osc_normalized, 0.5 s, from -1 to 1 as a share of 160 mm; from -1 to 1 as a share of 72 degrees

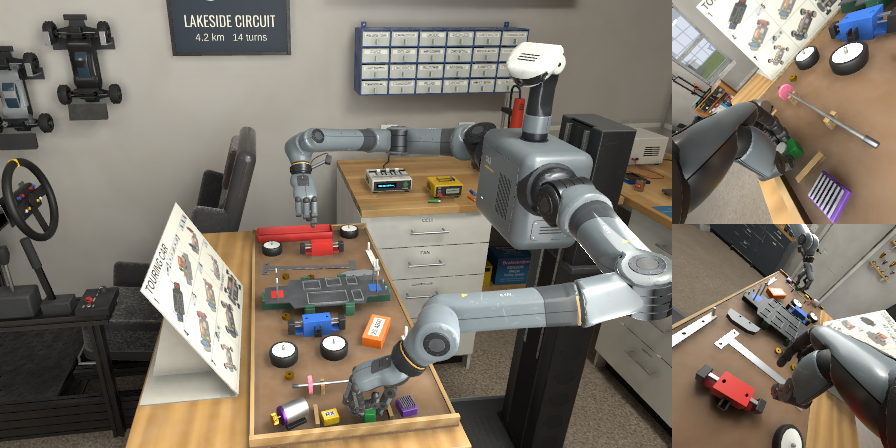R 605 -191 136, 0 0 -100, -4 100 0, 13, tips 16 26 123, 25 68 124, 6 43 75, -13 40 67. L 526 462 33, 0 0 -100, -98 22 0, 14, tips 17 -33 123, 25 -63 124, 6 -63 124, -13 -40 59. Base. Camera 670 1166 737, -10 -91 -41, -99 10 1

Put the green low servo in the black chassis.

[0.000, 0.000, 0.000, 0.000, 0.000, 0.000, 0.72, 0.000, 0.000, 0.000, 0.000, 0.000, 0.000, 0.000, 0.000, 0.000, 0.000, 0.000, 0.000, -0.017, -0.198, 0.234, -0.001, -0.001, 0.014, 1.00, 0.000, 0.000, 0.000, 0.000, 0.000, 0.000, 0.000, 0.000, 0.000, 0.000, -0.006, -0.007, 0.000, 0.000, 0.000]
